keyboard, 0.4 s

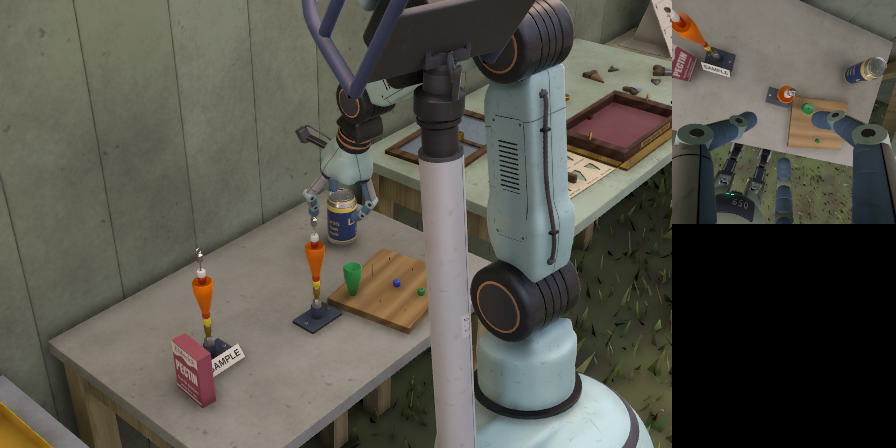R -17 825 1422, -22 94 27, 82 3 57, 70, tips 0 -43 146, 37 22 145, -37 21 146. Base. Camera 1119, -1 52 85, 100 2 0

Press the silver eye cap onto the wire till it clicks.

> d25 r13 s30 i9 j8 x1
